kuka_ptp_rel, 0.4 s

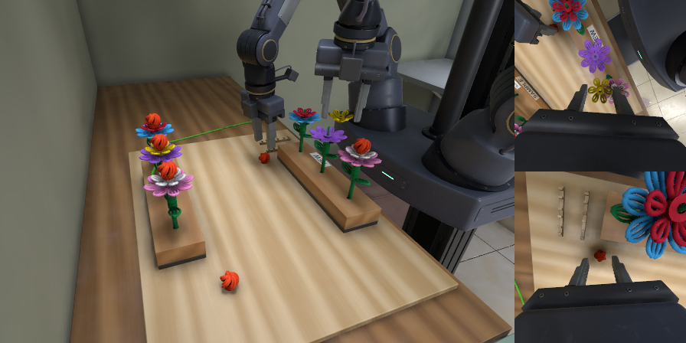R joints -25 36 -19 112 -13 45 6, 390 -153 78, -12 -3 -99, -25 97 0, 43. L joints -47 16 -16 113 -7 61 91, 329 53 220, -6 -10 -99, -82 57 0, 47. Torso joints 509. Base. Camera 681 511 432, -32 -79 -53, -93 37 2

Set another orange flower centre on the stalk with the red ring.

R: PTP_REL {A1 0.49, A2 1.16, A3 0.04, A4 0.21, A5 -0.03, A6 -1.45, A7 -0.03}
L: PTP_REL {A1 -0.92, A2 2.75, A3 1.82, A4 3.00, A5 0.35, A6 -4.77, A7 -1.11}
L: GRIP(46.6)
